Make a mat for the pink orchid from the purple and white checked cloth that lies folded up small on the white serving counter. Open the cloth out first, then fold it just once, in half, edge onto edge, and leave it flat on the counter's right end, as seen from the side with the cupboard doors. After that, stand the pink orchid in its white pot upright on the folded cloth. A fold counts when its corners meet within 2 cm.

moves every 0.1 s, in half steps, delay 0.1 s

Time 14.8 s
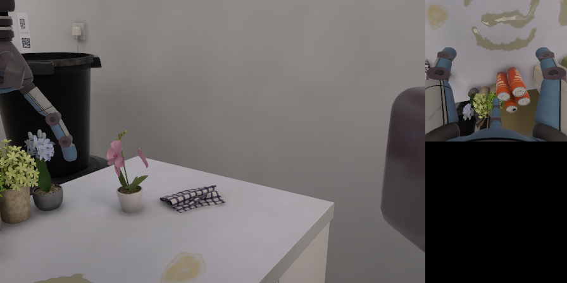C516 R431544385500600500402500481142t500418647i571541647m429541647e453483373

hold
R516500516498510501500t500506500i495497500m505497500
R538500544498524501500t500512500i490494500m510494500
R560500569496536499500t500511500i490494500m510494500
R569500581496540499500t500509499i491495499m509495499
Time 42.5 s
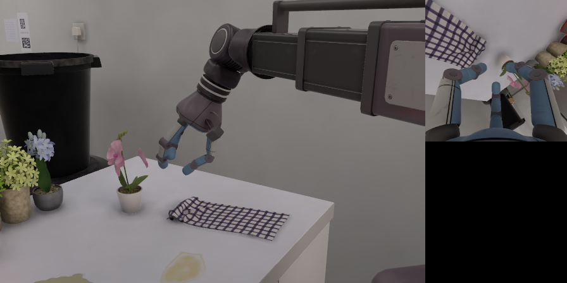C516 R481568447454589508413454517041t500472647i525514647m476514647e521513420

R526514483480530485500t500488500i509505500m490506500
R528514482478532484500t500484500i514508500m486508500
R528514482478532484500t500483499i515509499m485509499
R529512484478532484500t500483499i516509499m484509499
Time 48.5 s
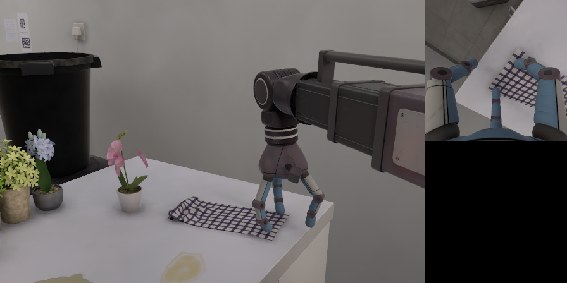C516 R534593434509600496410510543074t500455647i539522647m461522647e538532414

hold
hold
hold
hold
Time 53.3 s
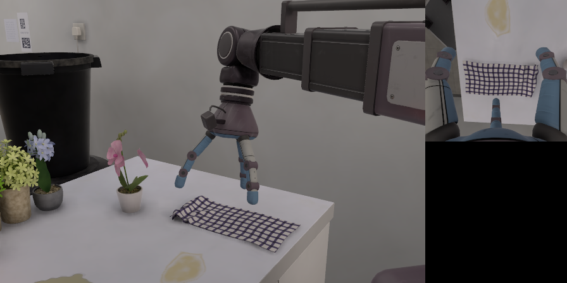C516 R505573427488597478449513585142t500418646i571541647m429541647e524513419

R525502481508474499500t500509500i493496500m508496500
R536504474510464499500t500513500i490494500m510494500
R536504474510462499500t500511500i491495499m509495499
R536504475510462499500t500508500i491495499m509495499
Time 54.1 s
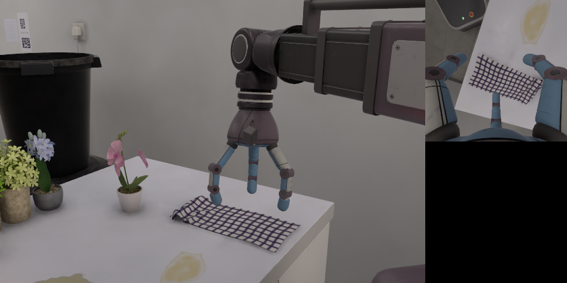C516 R517574419497599487418505558101t500437647i549528647m452528647e530513405

R536504475510462499500t500508500i490494500m510494500
R537502473510462499500t500509500i490494500m510494500
R534502476510464499500t500509500i490494500m510494500
R524500484508476498500t500509500i490494500m510494500
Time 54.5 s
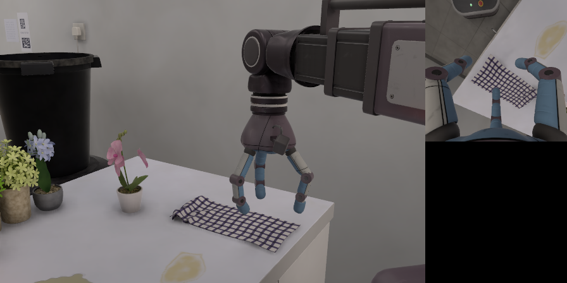C516 R524575415500600493407503537076t500448647i537521647m463521647e535513397

R510500492504488499500t500509500i490494500m510494500
Rt500512500i496498500m504497500
Rt500512500i495498500m504497500
R500500500t500512500i496498500m503498500
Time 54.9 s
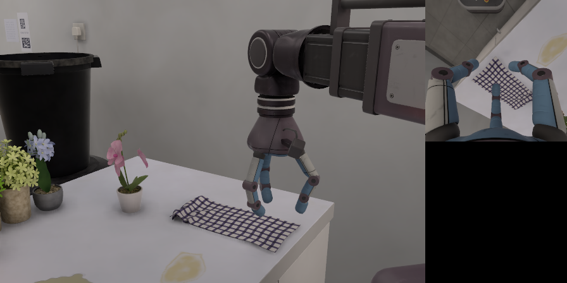C516 R525575414501600495405503532055t500461647i529517647m471516647e536513395

Rt500502499i496497499m504498499
Rt500505498i490494497m510494497
Rt500501500i500499500m501500500
Rt500506499i496498499m504498499
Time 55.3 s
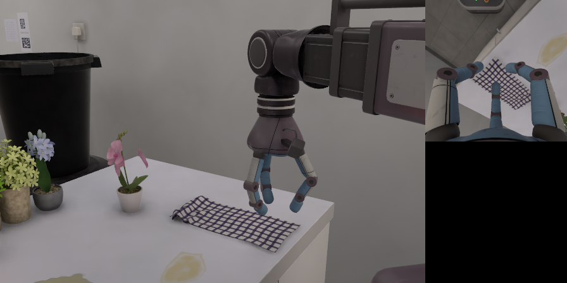C516 R525575414501600495405503532039t500468646i522512645m478512645e536513395

Rt500500501i504502502m496503502
Rt500501500i499500500m500500501
Rt500500501i503502501m497502501
Rm498501500
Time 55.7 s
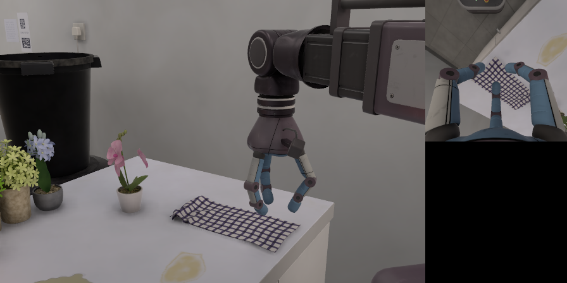C516 R525575414501600495405503532041t500469646i524514646m476514646e536513395

hold
R500506500e501506502
R500520500e501520502
R500538500e501536502
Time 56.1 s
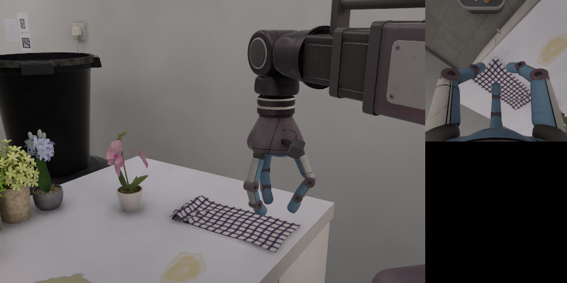C516 R525576414501600495405503532044t500470647i525515646m474515646e536514395

R500556500e500548500
R500564500e500554500
R500564500e500554500
R500558500e501554502
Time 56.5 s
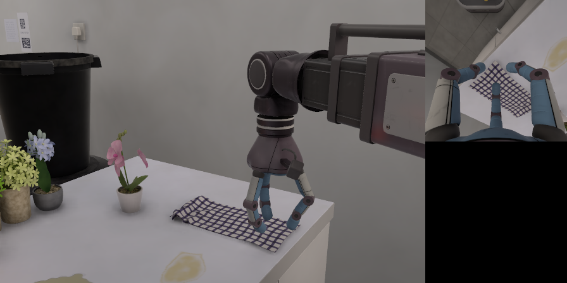C516 R525585414501600495405503532044t500470647i525515646m474515646e536524395

R500544500e501544502
hold
hold
hold
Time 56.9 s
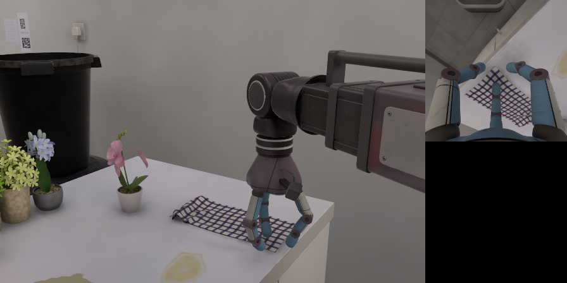C516 R525591414501600495405503532044t500470647i525515646m474515646e536529395

hold
hold
R500502500
R500510500e501512502
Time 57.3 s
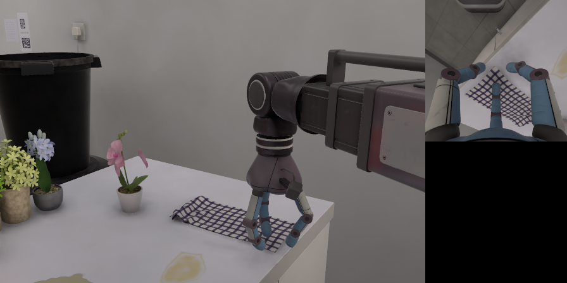C516 R525591414501600495405503532044t500470647i525515646m474515646e536529395

R500520500e501520502
R500522500e501522502
hold
hold
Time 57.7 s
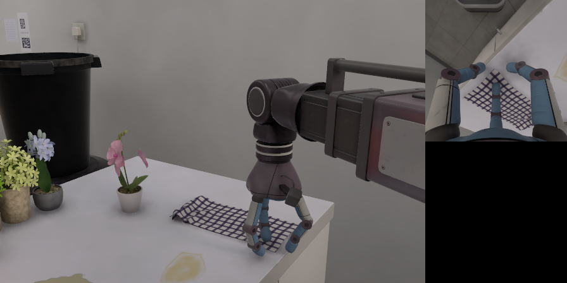C516 R525594414501600495405503532043t500470647i525515646m475515646e536532395

hold
R499500504t500502500i499499500
R499500509t500505500i496498500m502499501
R499500511497500499500t500505500
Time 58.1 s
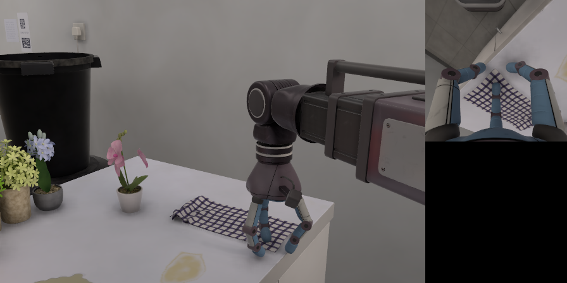C516 R525594414501600495405503532040t500472647i524514646m476514646e536532395

R497500511496500499500t500505500i496498500m502499501
R497498511496500499500t500505500i496498500m502498501
R498498513494500500500t500505500i496498500m502498501
R498498513493500498500t500505500i496498500m502499501
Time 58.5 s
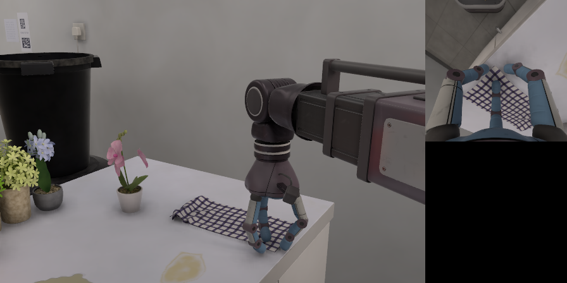C516 R525594416502600493405504532029t500478647i520511647m481511646e535532399

R498498513491500499500t500505500i496497500m503498501
R497500511493500498500t500505500i496497500m503498500
R497500511496500499500t500505500i496497500m504498500
Rt500505500i496498500m504498500
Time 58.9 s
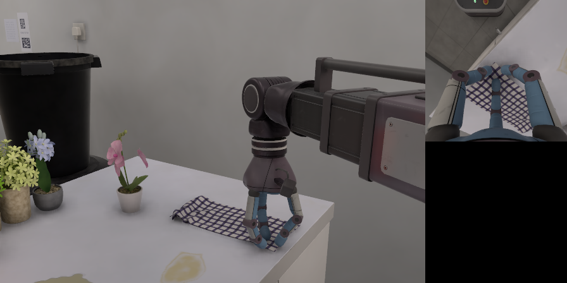C516 R524593418503599489405506532018t500485647i515508647m485509646e534532403

R499498504498500501500t500505500i495498500
Rt500505500i495498500m503498501
Rt500505500i495497500m504498500
Rt500505500i495497500m504498500
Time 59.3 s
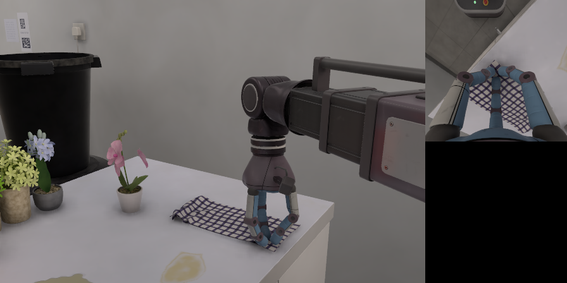C516 R524593419502599488405506532007t500491647i510506647m489506647e534532404

Rt500505500i495497500m505497500
R500498500t500505500i495497500m504497500
R500488500t500506500i494496500m505497500e500488500
R500478500t500506499i493496499m506497499e500478500
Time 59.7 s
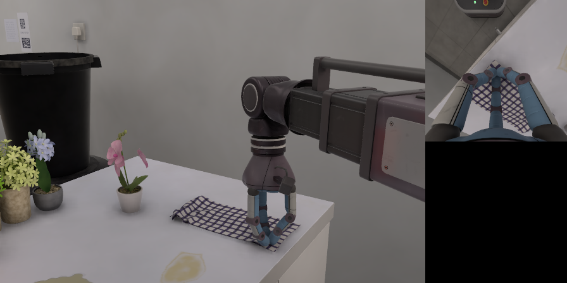C516 R524593419502599488405506532000t500494648i507505649m492505648e534532404

R500474500i493495498m507496499e500474500
R500482500m508495498e500482500
Rt500509496i490493494m508495495
Rt500514493i484490490m514492491
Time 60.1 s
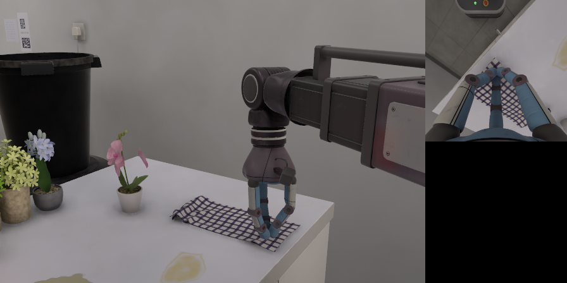C516 R524589419502599488405506532000t500494649i506504650m493504649e534528404

Rt500502497i497498496m503498497
Ri498498497
Rt500501498m503498498
Rt500503498i495497497m505497497
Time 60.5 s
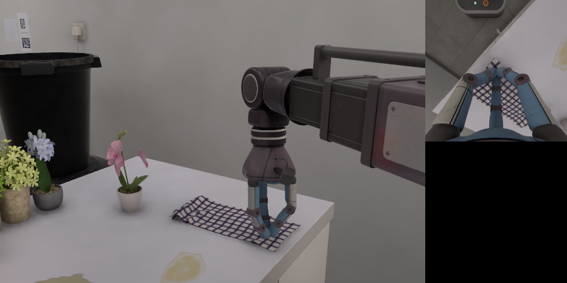C516 R524589419502599488405506532000t500493648i507504648m493504648e534528404

Rt500505497i494496496m506496496
hold
Ri493496496m507496496
Rt500505497
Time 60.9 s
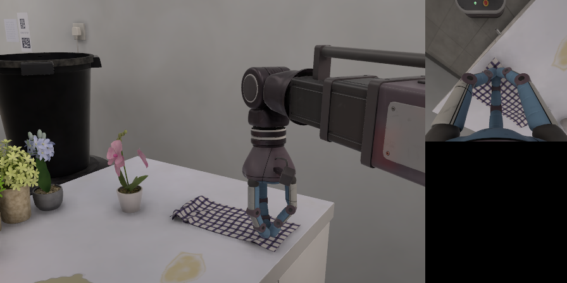C516 R524589419502599488405506532000t500493647i506504648m493504648e534528404

R503500491504500501500t500502498i496498497m504498497
R506502479511500503500t500492500i505503499m495504499
R505502475513500502500t500483499i514508499m486508499
Rt500483500i515509500m485509500
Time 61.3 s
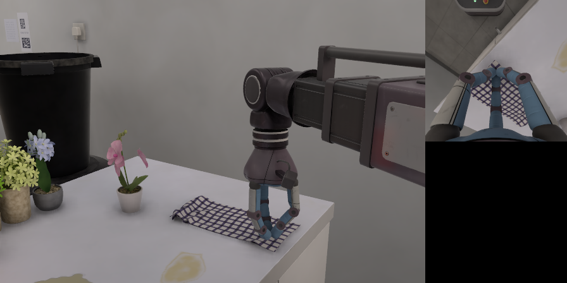C516 R525590416501600493405504532010t500486647i510506647m489506646e535528399

hold
R501500502
Rt500499500i502501500m498501500
hold
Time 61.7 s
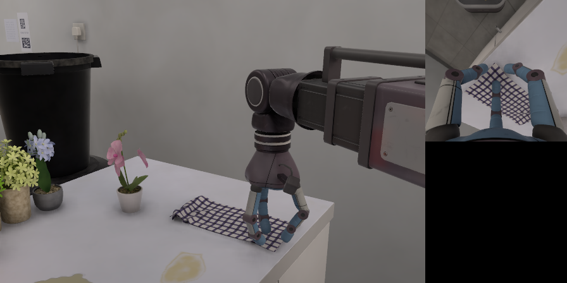C516 R525590416501600494405503532035t500475647i522513647m478513647e536528397

hold
R500502500
R500510500e500510500
R500522500e500522500
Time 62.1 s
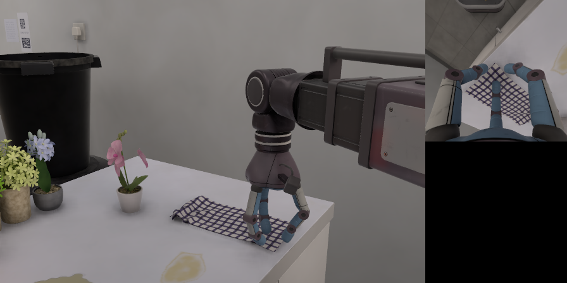C516 R525590416501600494405503532035t500475647i522513647m478513647e536529397

R500528500e500528500
R500520500
hold
hold
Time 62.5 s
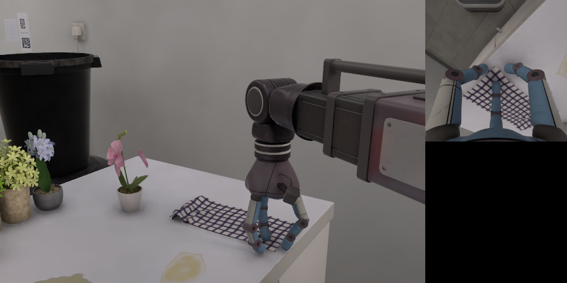C516 R525594416501600494405503532035t500475647i522513647m479513646e536532397

R499500504t500502500i497498500m501499501
R498500507t500505500i495497500m503498501
R499500509t500505500i495497500
R499500509t500505500i495497499m504498500
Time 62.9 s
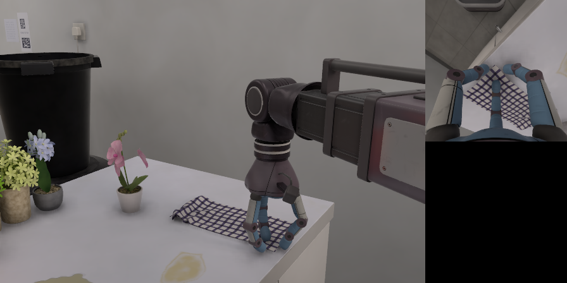C516 R525594417501600494405503532027t500479647i518511647m482511646e535532398

R499500509497500499500t500505500i495497499m504498500
R499500509496500499500t500505500i495497500m504498500
R499500509496500499500t500505500m503498500
R499500509496500499500t500505500i496497500m504498500
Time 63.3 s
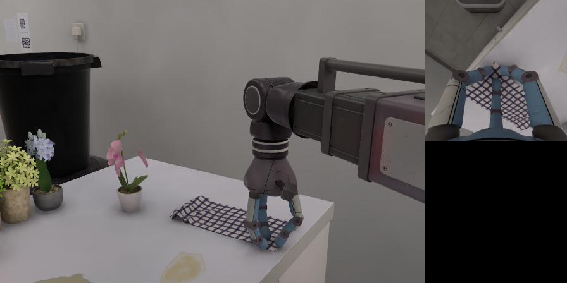C516 R525594419502600492405504532014t500486647i512507647m487508646e535532401

R498500507t500505500i495497500m503498501
R498500507t500505500i495497500m503498501
R499500504498500501500t500505500i495497500m504497500
Rt500505500i495497500m505497500
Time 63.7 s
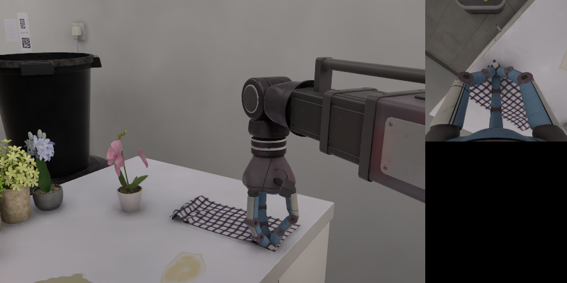C516 R524593420502600491405505532004t500491647i508505647m490506647e534532403

Rt500505500i495497500m505497500
Rt500506500i494496499m505497500
Rt500506499i493496498m506497499
Rt500505498i492496496m507497497
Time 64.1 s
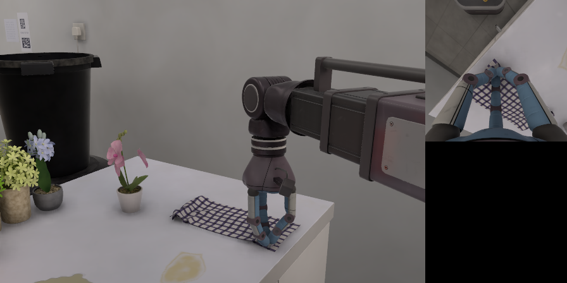C516 R524593420502600491405505532000t500495648i507504649m492504648e534532403

R500496500t500510494i484491491m514493492
R500486500t500515491i478488485m520490487e500484500
R500476500t500516491i477487484m521489486e500474500
R502474499t500515491e500476500
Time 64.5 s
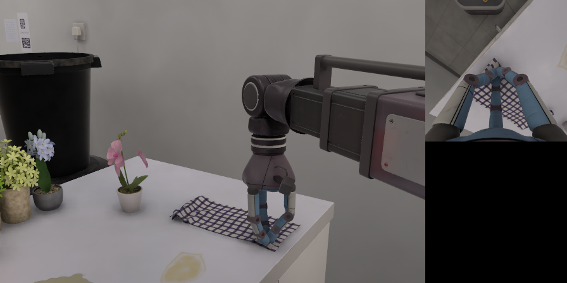C516 R524591420502600490405505532000t500496647i507504649m493504648e534530403

hold
R500496500
hold
hold
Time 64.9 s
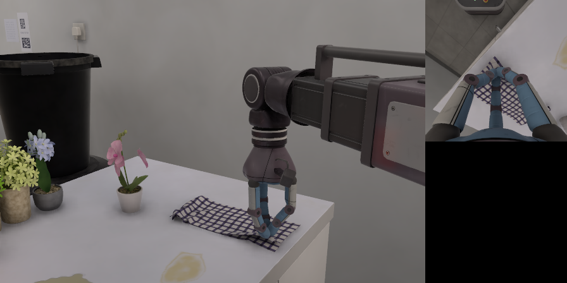C516 R524590420502600490405505532000t500496647i507504649m493504648e534528403

hold
R501500497502514499500m520489487
R503500495501530497500t500504496i488493491m510494492
R502500493503540497500t500481500i510506497m489507498
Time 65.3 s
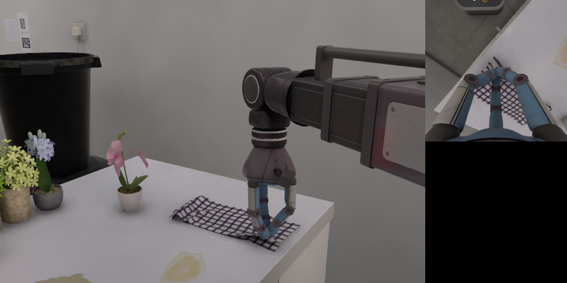C516 R524590419502600491408505539000t500495647i507504649m493504648e535528402

R502500493503542497500t500464501i528516498m473516499
R501500491504542499500t500469501i531519499m470518500
R503500491502542499500t500478499i523514500m478513500
R503500491502542499500
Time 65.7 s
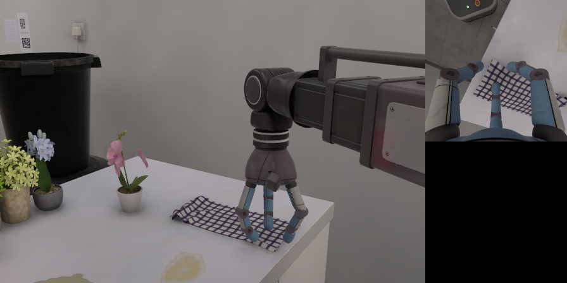C516 R525590418501600492421505562062t500461647i534520647m466519647e535528400

R502500493503542497500
R502500493503542497500m499501500
R502500493503542497500
R502500493504540499500
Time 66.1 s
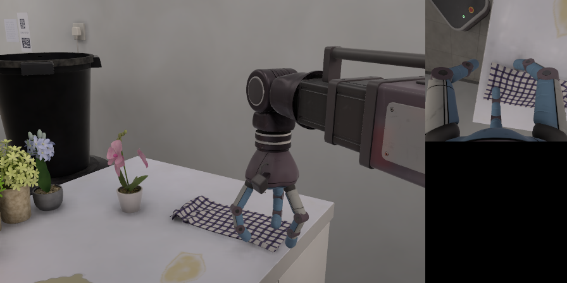C516 R525590416500600494443505582070t500457647i537522647m463522646e536528398

R502500493504540499500
R501500491503540497500
R501500491501542497500
R501500491501542497500
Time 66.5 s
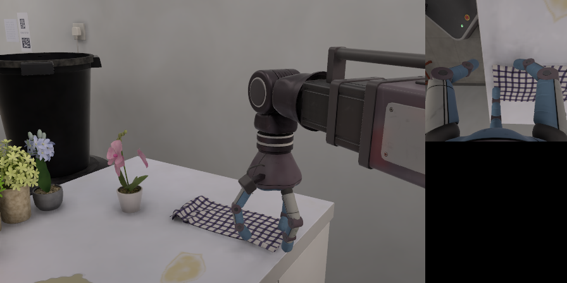C516 R525590415501600496463504593070t500457647i537522647m463522646e536528395

R502500493504540499500
R503500495504526499500
R501500497502512499500
hold
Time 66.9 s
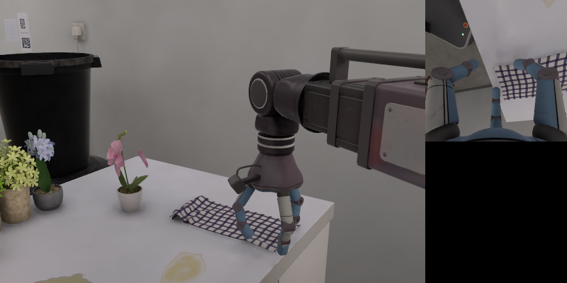C516 R526590414501600497481503598071t500457647i537522647m463522646e537528393

hold
hold
R500508500e501508502
R500518500e501518502
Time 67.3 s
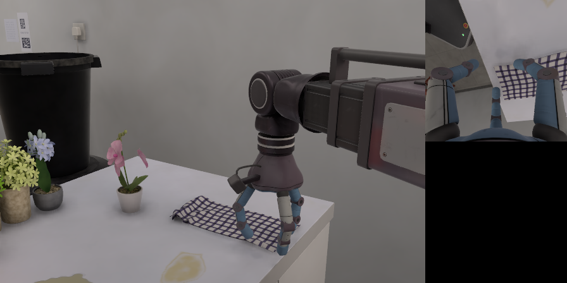C516 R526590414501600497481503598071t500457647i537522647m463522646e537529394

R500524500e500526500
R500518500e500518500
hold
hold
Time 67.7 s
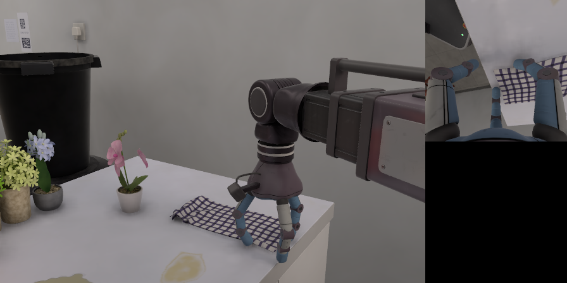C516 R526593414501600497480503598071t500457647i537522647m463522646e537532394

hold
R499500503t500504500i496498500m504498500
Rt500505500i496497500
R499500504t500505500i496497500m504498500
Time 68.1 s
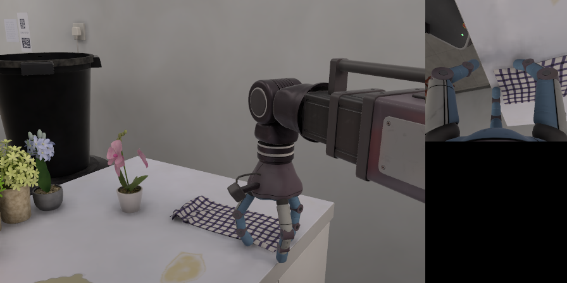C516 R526593414501600497480503598065t500460647i535520647m465520646e537532394

Rt500505500i496497500m504497500
R499500504t500505500i495497500m504497500
Rt500505500m504497500
R499500504t500505500i495498500m504498500
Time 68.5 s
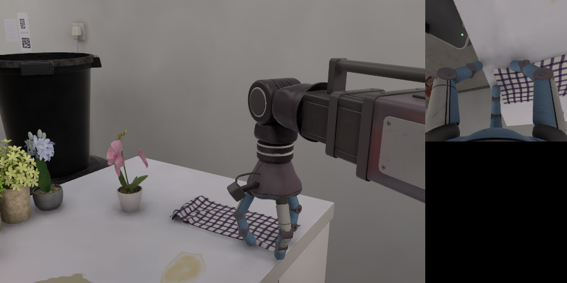C516 R525593415501600497480503598053t500466647i530517647m469517646e536532395

Rt500505500i495498500m504498500
R499500504t500505500i495497500m504498500
Rt500505500i496497500m504498500
R499500504t500505500i496497500m504498500
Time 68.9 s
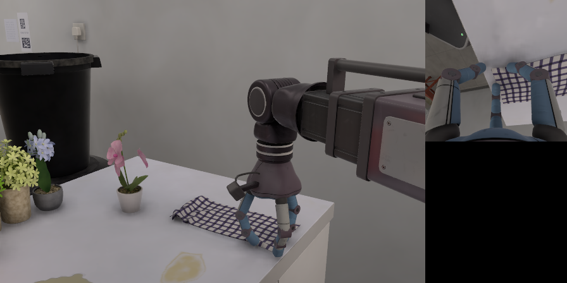C516 R525593416501600497480503598042t500472647i525514647m474515646e536532395

Rt500505500i495497500m504498500
R499500504t500505500m504498500
Rt500505500i495497500m504498500
R499500504t500505500i495497500m504498500
